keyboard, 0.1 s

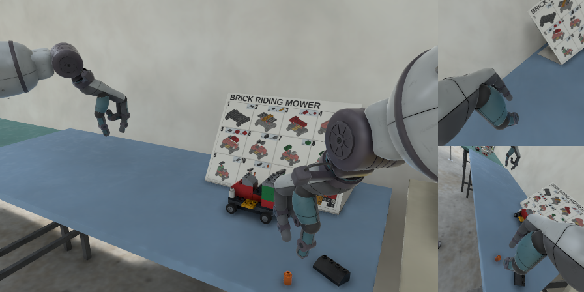R 131 350 517, 0 100 1, -35 -1 94, 15, tips 21 32 153, 23 82 154, 9 54 93. L -344 284 1049, -1 100 0, -64 -1 -77, 20, tips 21 -30 153, 23 -86 155, 9 -54 93. Base. Camera 447, 0 31 95, 100 1 0

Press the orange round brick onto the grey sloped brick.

R> f7 q1 x6
